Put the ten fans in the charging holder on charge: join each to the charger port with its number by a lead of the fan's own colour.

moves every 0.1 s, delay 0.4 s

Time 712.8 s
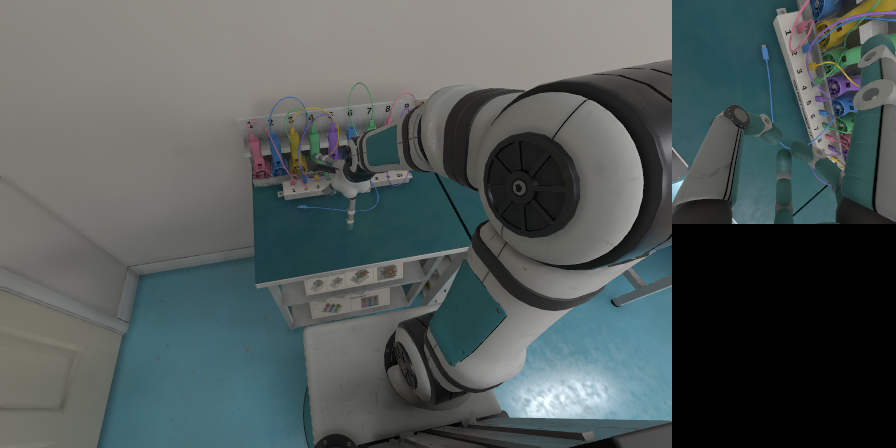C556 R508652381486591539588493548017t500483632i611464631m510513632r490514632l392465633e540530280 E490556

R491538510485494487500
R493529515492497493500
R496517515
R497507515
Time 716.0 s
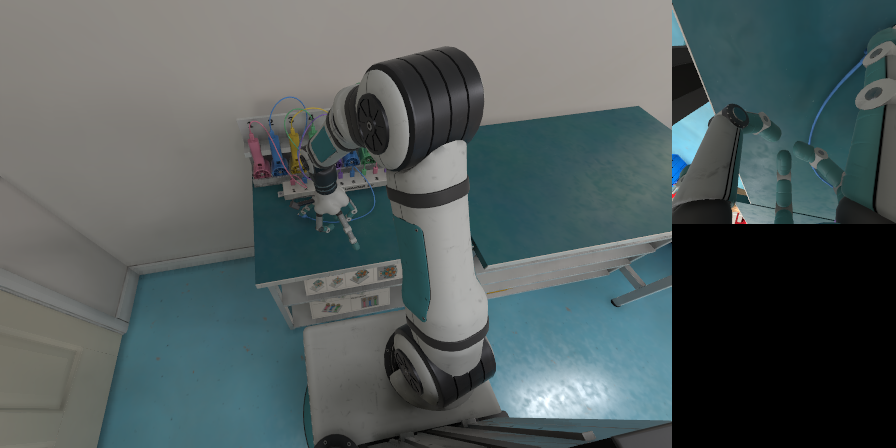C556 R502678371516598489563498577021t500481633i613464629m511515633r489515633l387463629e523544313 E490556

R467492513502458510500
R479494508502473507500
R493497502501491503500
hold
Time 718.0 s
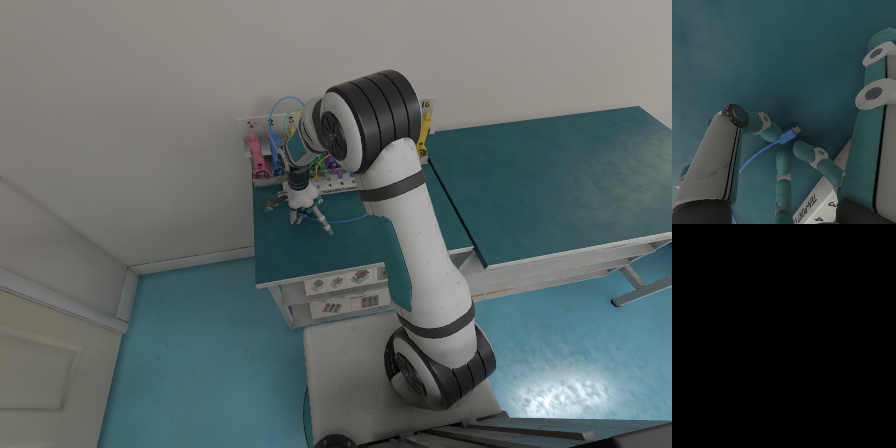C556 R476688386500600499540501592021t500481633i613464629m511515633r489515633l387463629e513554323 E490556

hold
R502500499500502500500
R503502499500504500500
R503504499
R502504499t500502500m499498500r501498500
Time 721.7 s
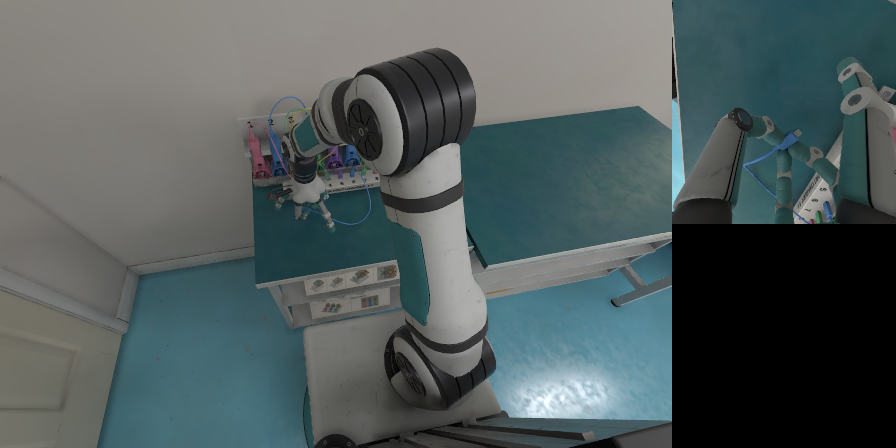C556 R483671379500600499543501590011t500487632i592470644m507511633r492511632l408470644e521543311 E490556

hold
R502505498501498500500
R503512496501496500500
R504519493500493500500
R504523493500491500500
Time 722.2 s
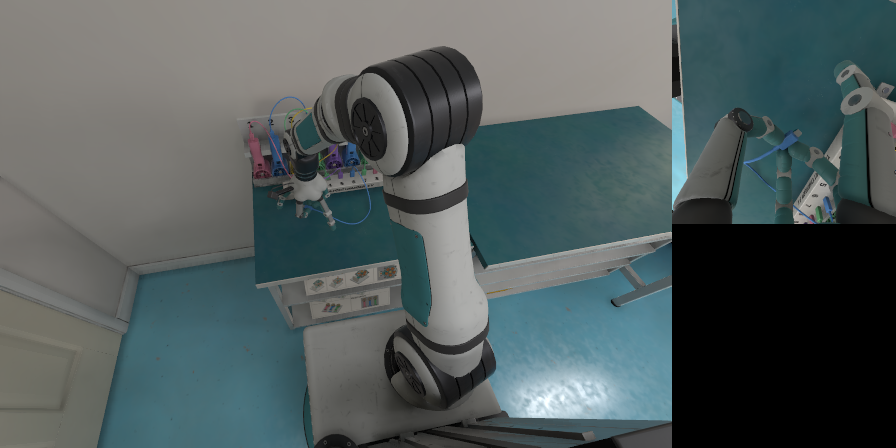C556 R483670379500600499543501590011t500487632i589471645m507511632r492511632l410471645e521543310 E490556

R504525492500491500500
R505524492501491500500
R504518494501493500500
R503512495500495500500
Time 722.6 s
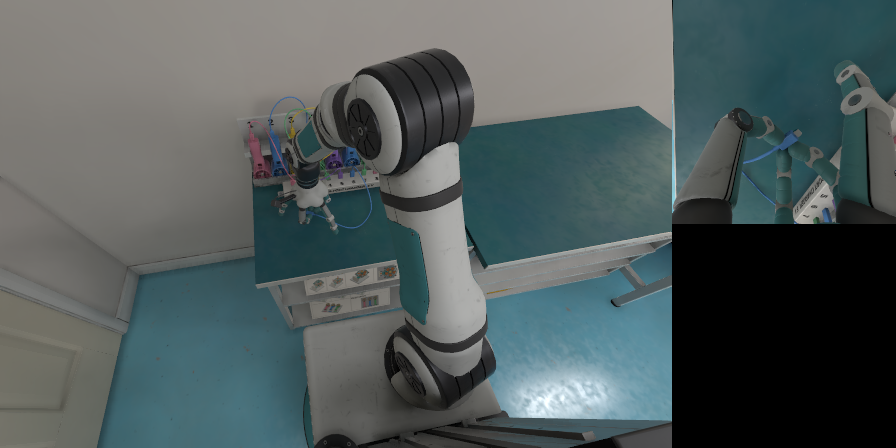C556 R484677377500600500536500593011t500487632i589471645m507512632r492511632l410471645e520544312 E490556

R502510497
R501508499
R501505500t500509494m497492494r505493495
R501505499t500507495m497493495r504495496
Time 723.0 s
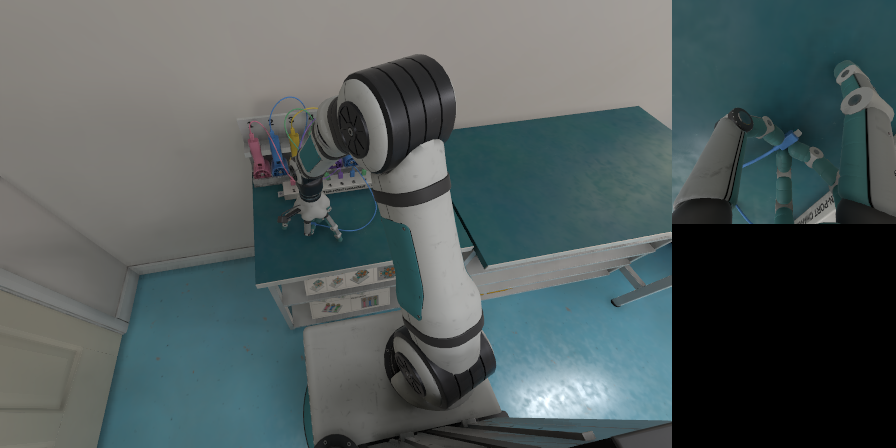C556 R486687375500600500525500597011t500487632i589471645m507512632r492511632l410471645e518547315 E490556

R501505499t500502498m499498498r501498498l501501500
Rt500499500m500501500r499500500
hold
Rt500499500m501501500r499501500
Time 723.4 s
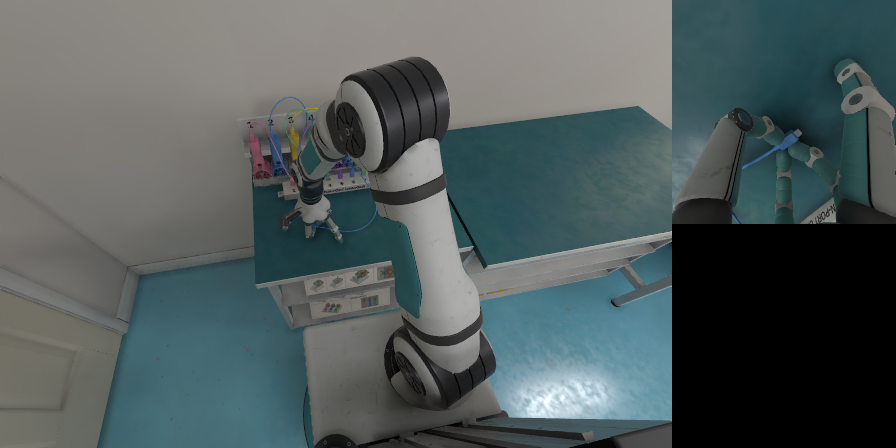C556 R485689375500600500523500597011t500487633i590470644m507511633r492511632l409470644e517548317 E490556

Rm501501500l501501501
Rt500497500i500501500m502503500r498503500
Rt500496499m502503500
Rt500497500i501501500r499502500l502501502
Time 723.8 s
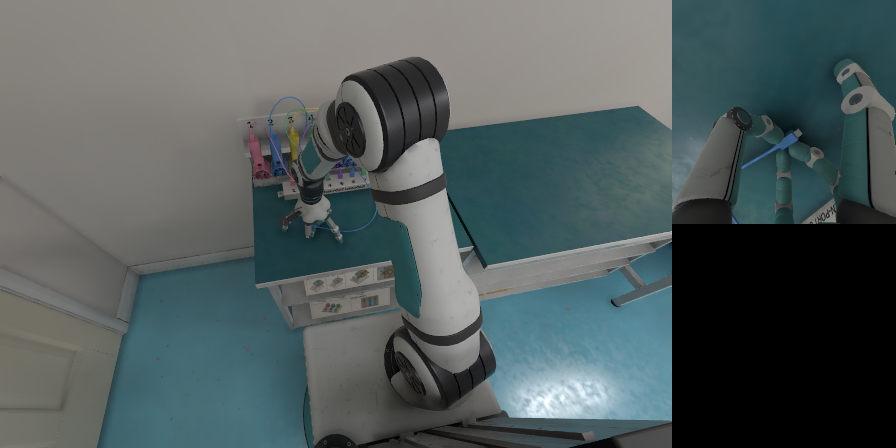C556 R485689375499600499523501597013t500485633i590470644m507512633r491512633l409470643e517548317 E490556

Rt500499500
Rl503501502
R502504498
R502503498
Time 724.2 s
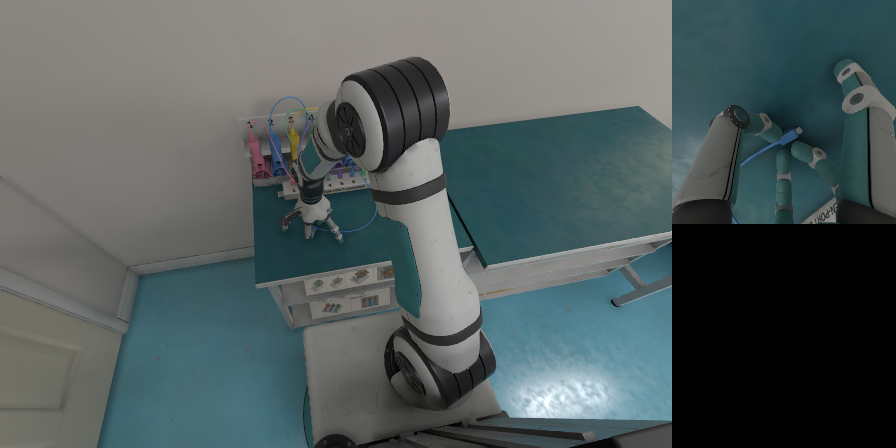C556 R485689375499600499523501597019t500482632i589470644m509515633r490514633l408470643e517548317 E490556

R501499499l503502502
R501495499
R501494499i501501500
R501494499i502500499l499500499
R501495499i511496494m501500500l489496494
Ri516494490l487495492
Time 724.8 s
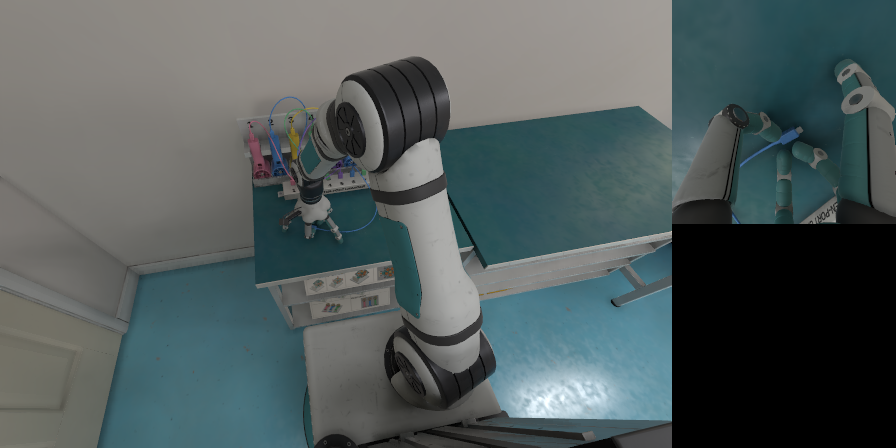C556 R486688374500600499523501597020t500481633i590470644m510515633r490515633l410470645e518548317 E490556

Ri515495490l487496492
Ri512496491l489496492
Rl489497491
Ri505499496l491497493
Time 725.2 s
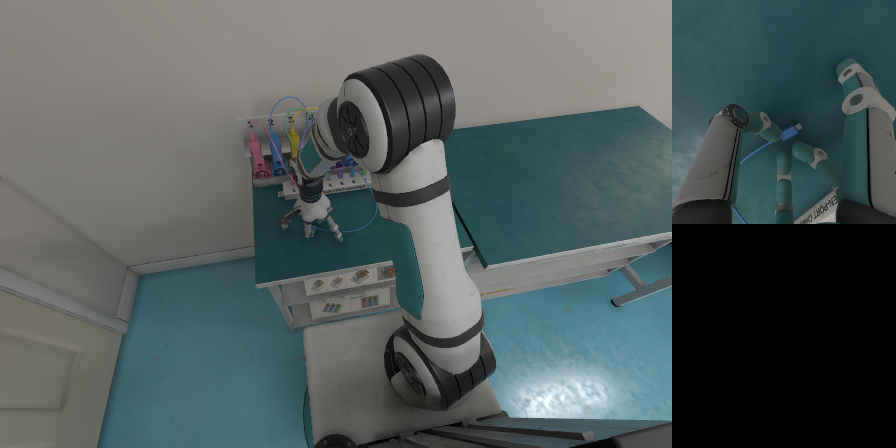C556 R486686374500600500523500597020t500481633i593470643m510515633r490515633l408470644e518547315 E490556

R501500500r499500500
R500502501500503500500i501500499
R499505502500506500500
R499506501l499500499
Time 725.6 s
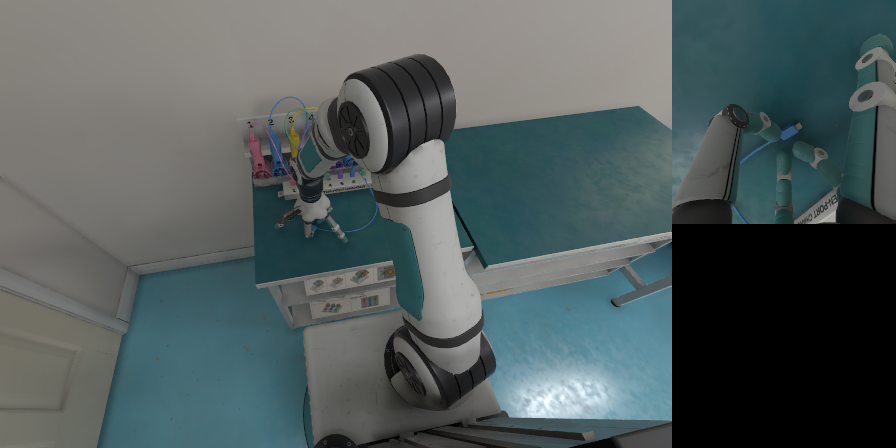C556 R486686374500600500523500597021t500481633i611464631m511515633r490515633l393465634e518547315 E490556

R500507500i502499498
R501507499
R501506499i502499498
R501503499
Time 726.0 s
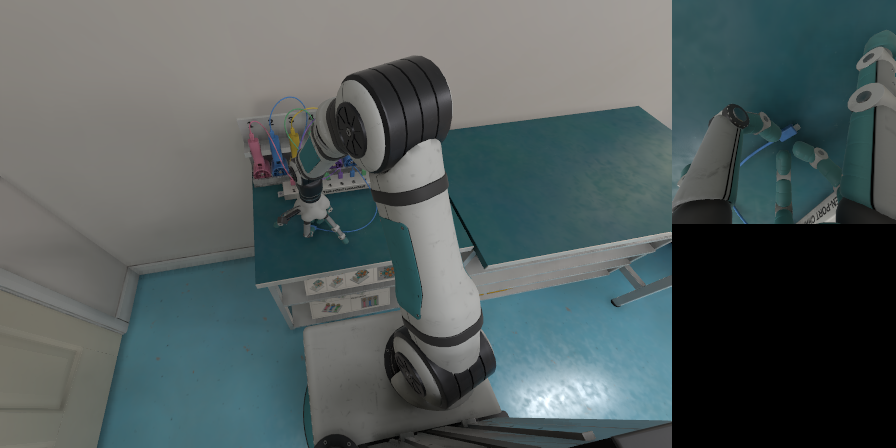C556 R485687375501600500528500596021t500481633i612464630m511515633r489515633l388464630e518548317 E490556

R501502499t500502500m499498500r501499500
Rt500505500m498496500r503496500
R501502499
Rt500504500m498496500r503497500
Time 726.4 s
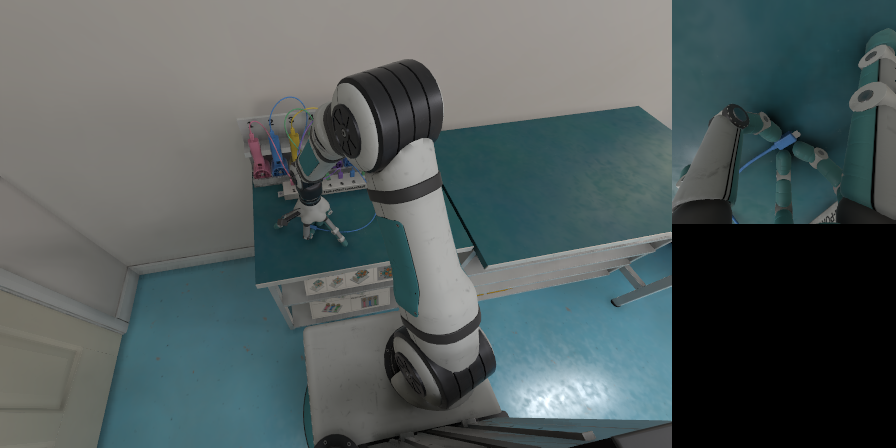C556 R485691375501600500529500596021t500481633i613463629m511515633r489515633l387464629e516549318 E490556

Rt500499500m497496500r500501500
Rt500501499i499500500m499499499r501499499l501500501
Rt500503498i497501502m499498498r502498498l504501504
Rt500506496i494502505m499498497r503496497l506502505
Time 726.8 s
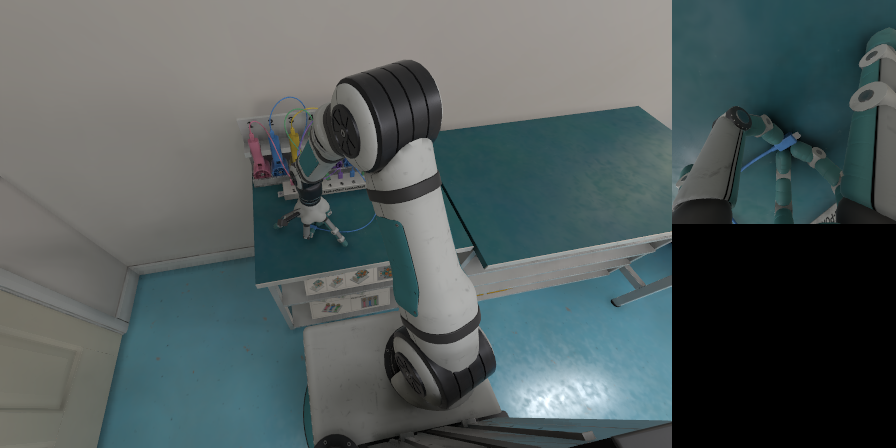C556 R485691375500600500528500596014t500485632i613463629m509512632r491512632l387464629e516549319 E490556

Rt500505497i494502505l506502505
Ri494502505m498497498l506502505
Rt500504498i494502505l506502505
R502502499
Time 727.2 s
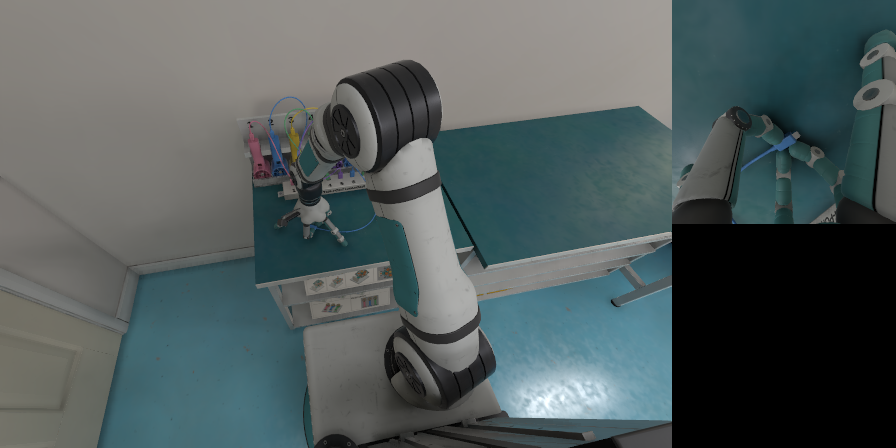C556 R485691375500600500528500596013t500485632i611464630m508512632r491512632l388464630e516549319 E490556

hold
hold
hold
R501499499
R501497499
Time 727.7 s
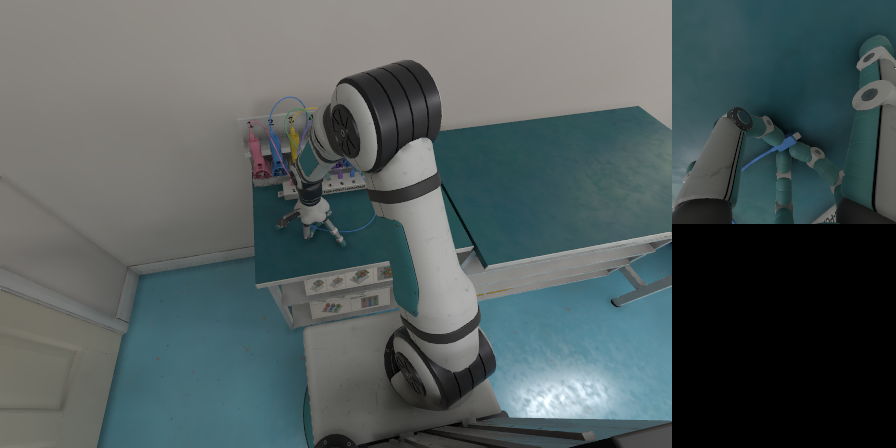C556 R485691375500600500528500596012t500486631i609465632m508512631r492512632l392465634e516550319 E490556

R501493499i494502505m499496498r501496498l506502505
R502490499i494502505l506502505
R501485499i494502504l506502504
R501483499i494502504l503501502
R501489499i493502504
Ri493502504l503501502
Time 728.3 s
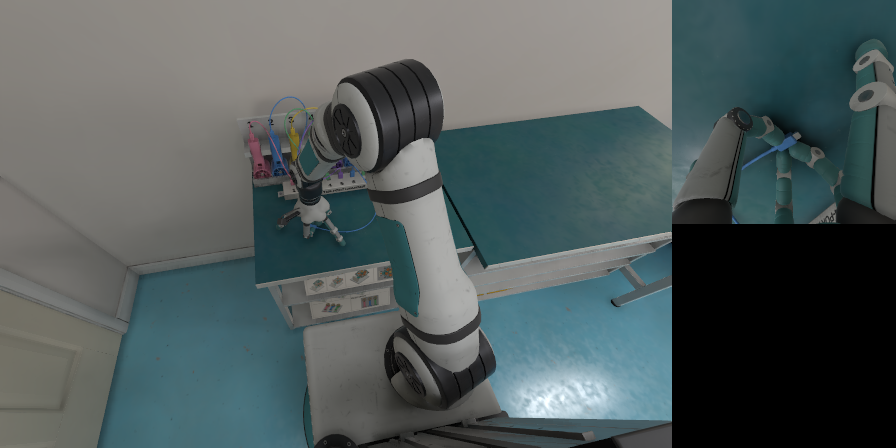C556 R485690375500600500529500596012t500486632i605466636m508512632r492512632l396466637e517549318 E490556

hold
Ri495502503
hold
hold
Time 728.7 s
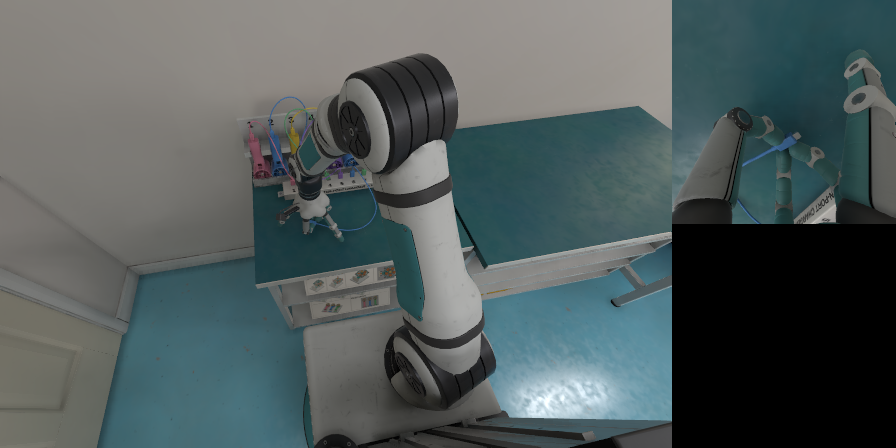C556 R485684375500600500528500596012t500486632i598468641m508512632r491512632l401468640e518546315 E490556

R502484499503499502500t500507495i499500500m498494495r503493495l499500499
R504467500507497504500t500510493m496491493r505491493
R506452500511496505500t500510492i499500500l500500499
R508443501514493506500r505490492l503501501
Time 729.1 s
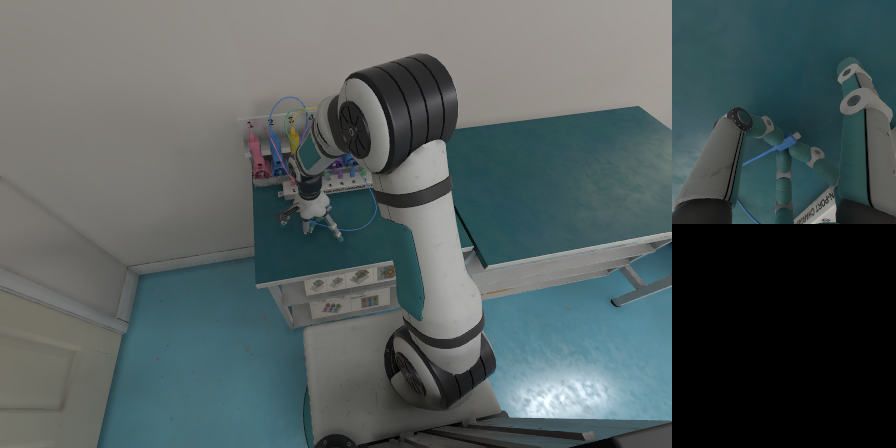C556 R485684375501600500528500596012t500486632i592470644m508512632r491512632l404469642e518546315 E490556

R511442506521486506500t500509493i499500501m497492494r504491493l504501502
R515448512526479504500t500507495m498493496r503493495l506502503
R517461517528474499500t500508494m498492495r504492494
R517474520528473495500t500507495m498493496r503493495l504501502
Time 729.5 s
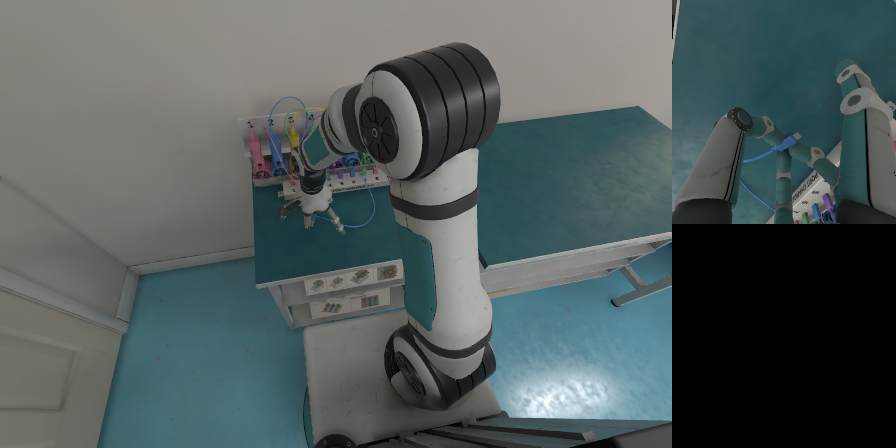C556 R486672375496599510525492596012t500486632i590471645m508512632r491511632l404469642e525539304 E490556

R514485518524478493500t500508494m498492495r504492494
R512491514519484493500t500510493i500500499m497491494r504491493
R510493512516486493500t500511492m497490493r505490492
R511492514516485492500
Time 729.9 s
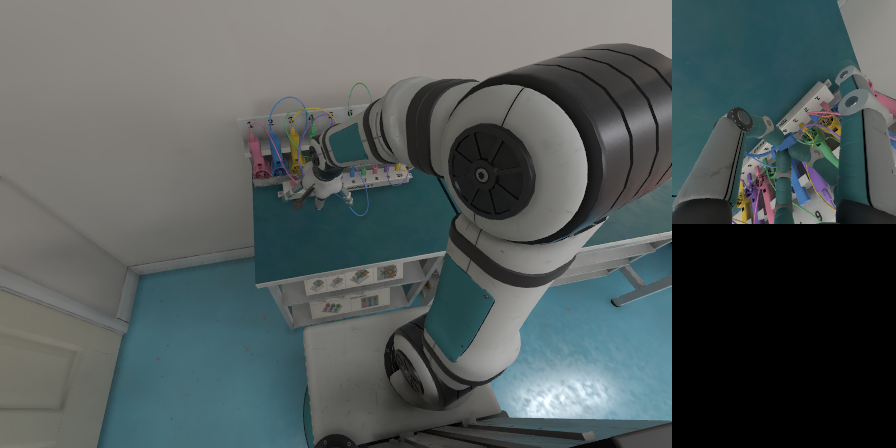C556 R491649382483589541498458591011t500486632i590471645m507512632r491511632l409471644e537531284 E490556

R513491516519484489500
R516491518522484486500
R518491522526483482500
R517492523528483479500
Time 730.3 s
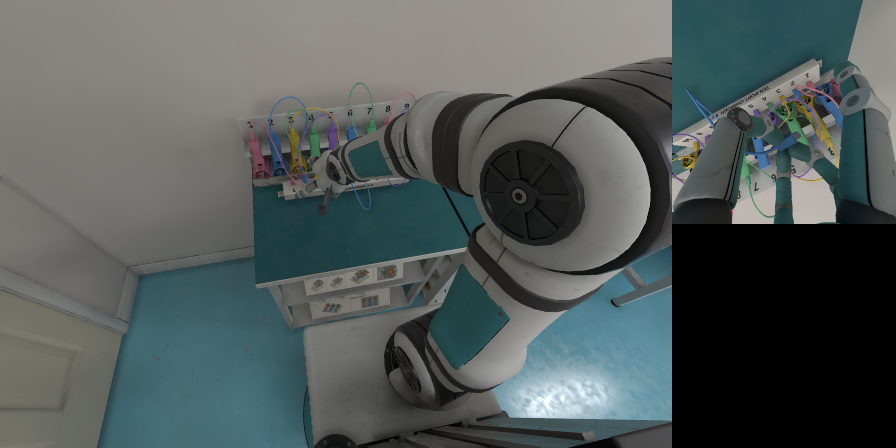C556 R496644389476575561468434568011t500486632i589471645m507512632r491511632l411471645e540530279 E490556

R516494525529484477500
R515496528529485475500
R514499529529487473500
R513502530530489472500
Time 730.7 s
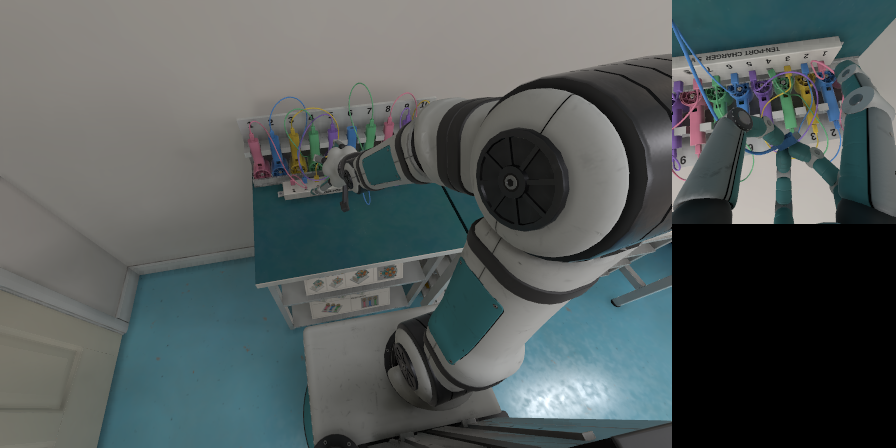C556 R501640398473558577440428534011t500486632i590471644m507512632r491511632l411471645e540531282 E490556

R512504533531491472500
R512506536532494472500
R509506534525497479500
R505505530513499490500
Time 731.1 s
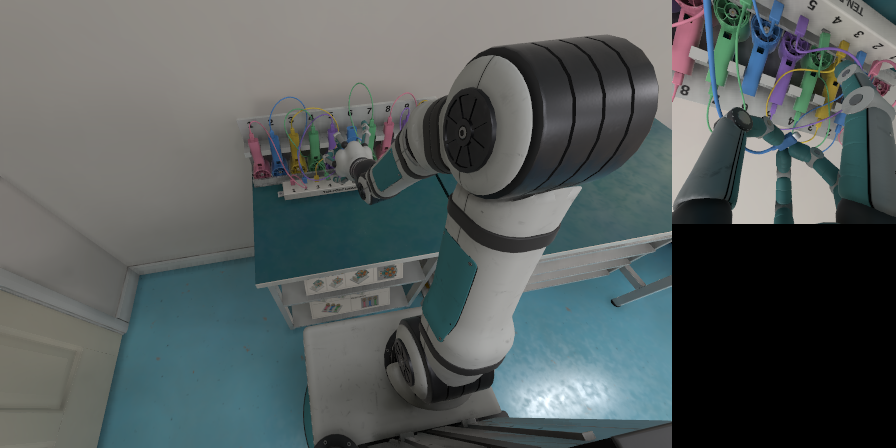C556 R507638410470532590413452489011t500486632i590471644m507512632r491511632l411471645e538534297 E490556

R502501521505500497500i499500501m495491493r507491493
R501500508t500510493m495492494r506493494
Rt500509494m496493495r505493494
Rt500508494r505493494
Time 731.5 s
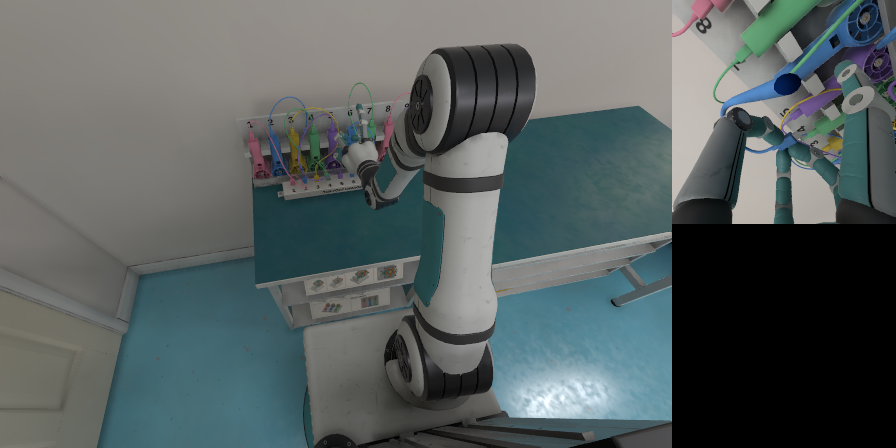C556 R512640425468504595405499468011t500486632i590471644m507512632r492511632l411471645e537546320 E490556

hold
hold
hold
R504499506502501501500
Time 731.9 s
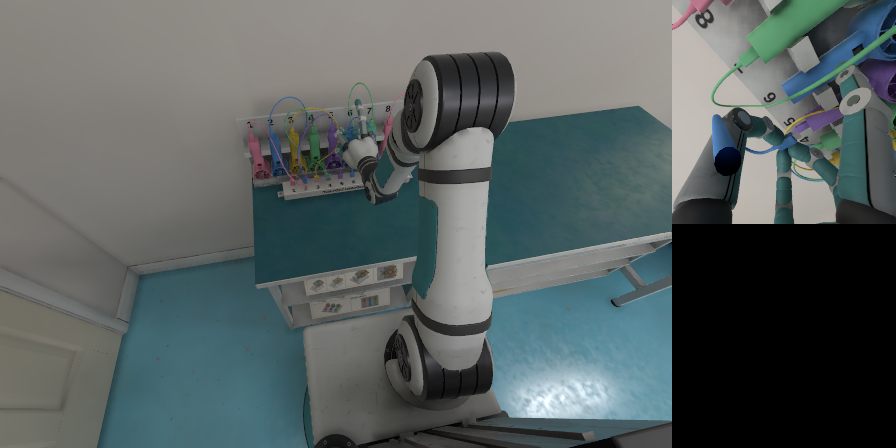C556 R512640431468501595405503468011t500487632i589471645m507512632r492512632l411471645e537549325 E490556

R508499512504502501500
R510500514503501501500
R510500514
R506500515
R501499517
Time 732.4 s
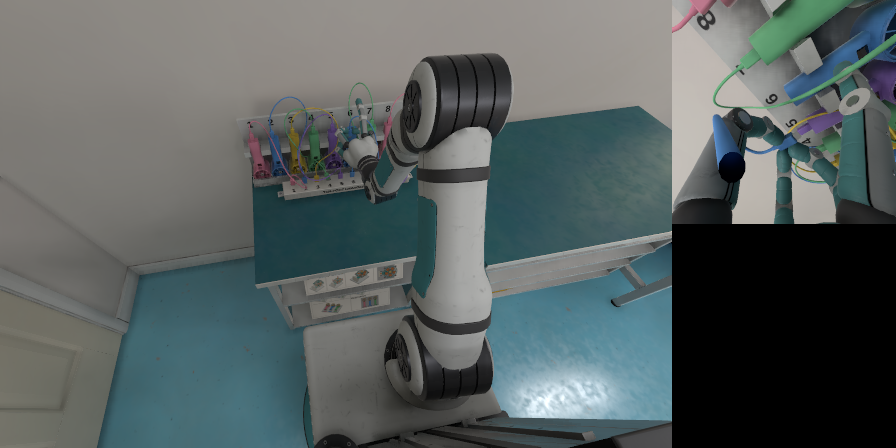C556 R513640433469499595405503469011t500487632i589471645m507512632r492512632l411471645e537550326 E490556

R498499517
R499500514t500509494
R501499510t500510493m496492494r506492493
R501498506t500511492m495491493r506491492
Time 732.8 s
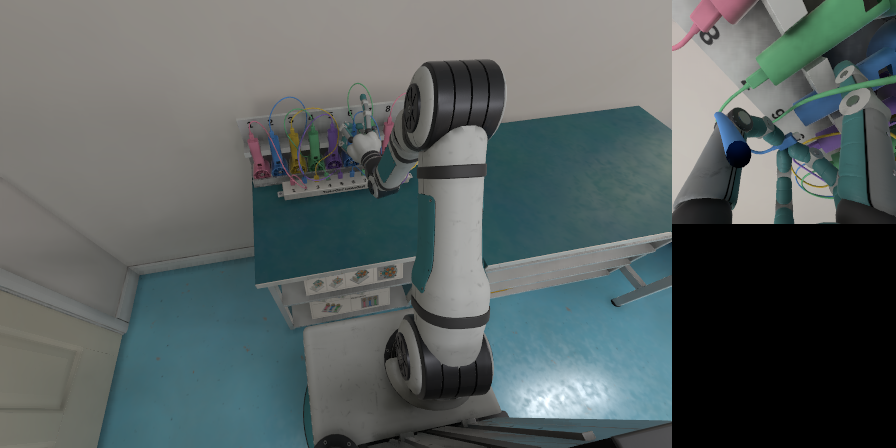C556 R516641440470497595405502470011t500487632i589471645m507512632r492512632l411471645e539553330 E490556

R501498503r507490492
Ri496500502
Rt500511491m495490492
hold
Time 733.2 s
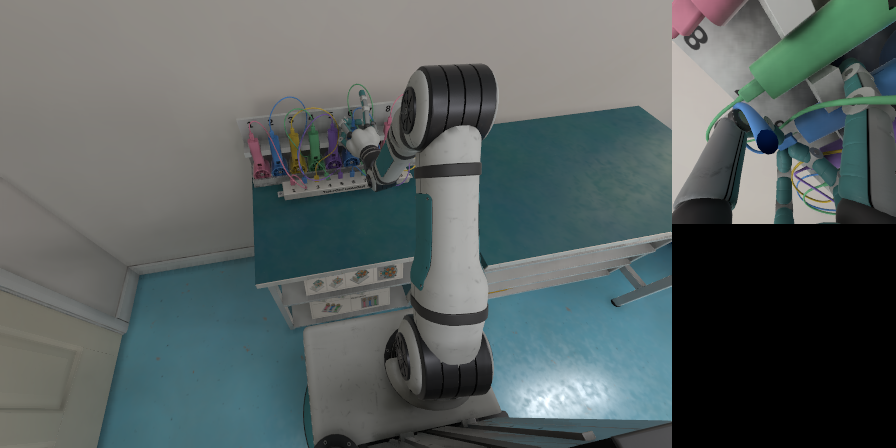C556 R516641445470498595405502470011t500487632i593471643m507512632r492512633l411471645e539556332 E490556

hold
R500499501
R500501502
R500501503
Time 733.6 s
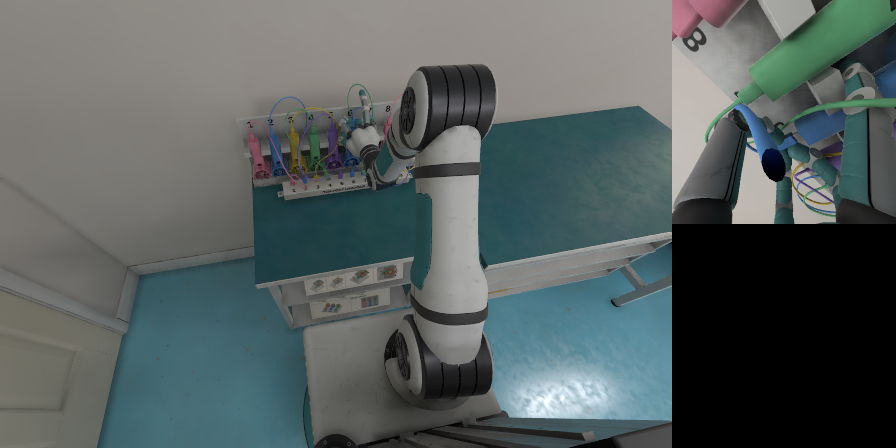C556 R516641446470498595405502470011t500487632i593471643m506512632r492512633l411471645e539556332 E490556

R500501502
R500501499
R501501498
hold
hold
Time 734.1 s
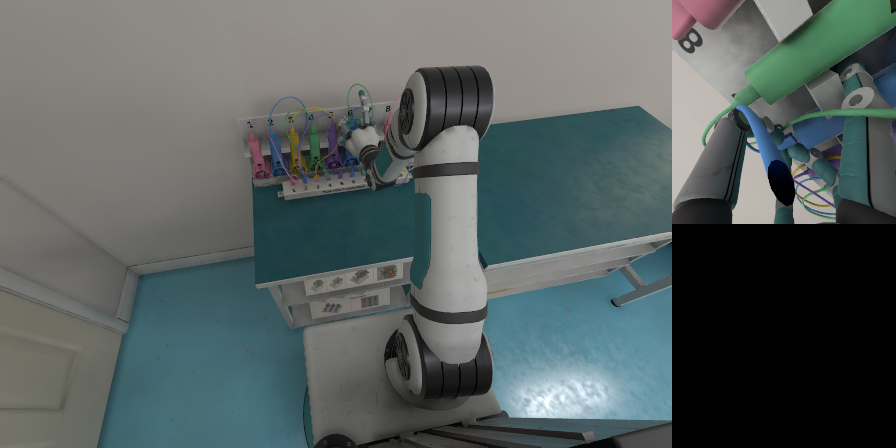C556 R515642447470498595405502470011t500487632i592471644m506512632r492512633l411471645e538557333 E490556

R501502498t500513490m495489492r507490490
R501504498r508489490
R500506498m495489491
R500507498t500514489
R501507498
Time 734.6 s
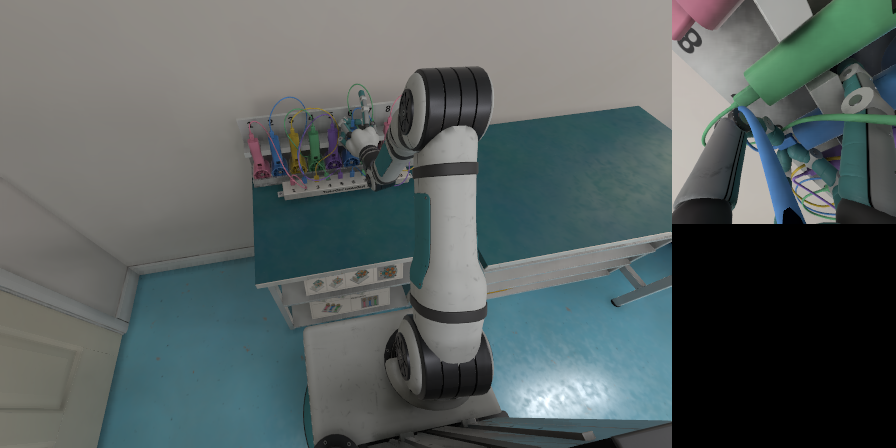C556 R515642447470497595405502470011t500487632i592471644m506512632r492512633l411471645e538557334 E490556

R501508497
hold
R500507497
hold
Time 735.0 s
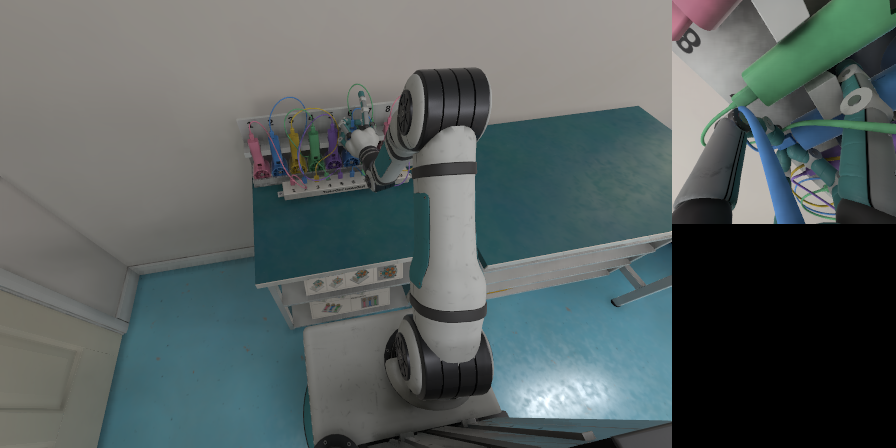C556 R515643447470496595405503470011t500487632i591471644m505512632r491511633l411471645e538558335 E490556

R501508497
R501508497
R501508497
hold
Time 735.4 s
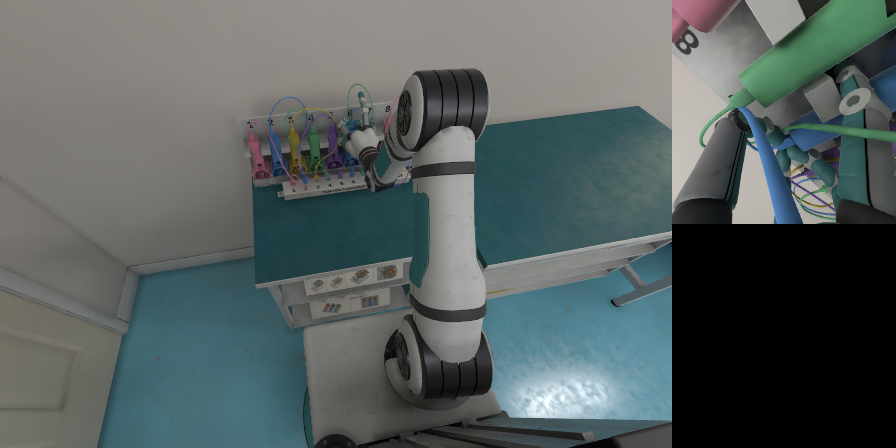C556 R515643447470496595405503470011t500487632i590471645m504512632r491512634l411471645e538559335 E490556

R501508497
hold
R501508497
hold
